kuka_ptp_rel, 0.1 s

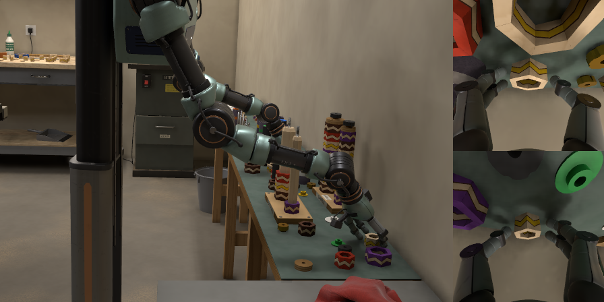R joints 21 -4 57 21 -49 -133, 628 -130 26, 48 32 -82, -55 83 1, 56, tips 0 -37 145, 12 36 146, -12 36 146. L joints -3 37 69 52 -37 -111, 499 516 25, 57 0 -82, 0 100 -1, 71, tips 0 45 146, 12 -43 147, -12 -43 146. Torso joints 854. Base. Camera 285 -1585 594, -3 97 -24, 100 4 5

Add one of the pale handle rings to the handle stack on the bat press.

R: PTP_REL {A1 0.05, A2 -0.02, A3 -0.08, A4 -0.03, A5 0.02, A6 0.01}
L: PTP_REL {A1 -0.08, A2 0.04, A3 0.06, A4 0.05, A5 0.01, A6 0.02}
L: GRIP(71.2)
